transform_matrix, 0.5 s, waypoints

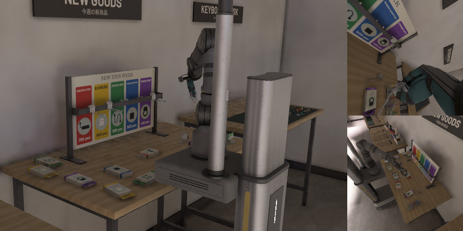R 364 -344 286, -4 -30 -95, 75 -64 17, 13, tips 12 26 104, 17 51 105, 3 52 105. Base. Camera -682 1275 622, 57 -79 -22, -81 -59 3
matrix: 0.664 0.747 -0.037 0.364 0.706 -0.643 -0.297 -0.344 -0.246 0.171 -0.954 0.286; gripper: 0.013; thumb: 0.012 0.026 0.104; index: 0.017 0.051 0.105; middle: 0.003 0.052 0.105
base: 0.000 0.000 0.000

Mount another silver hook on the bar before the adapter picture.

matrix: 0.100 0.991 0.088 0.581 0.963 -0.074 -0.261 -0.292 -0.252 0.111 -0.961 0.310; gripper: 0.000; thumb: 0.014 0.038 0.100; index: 0.017 0.043 0.102; middle: 0.003 0.049 0.104
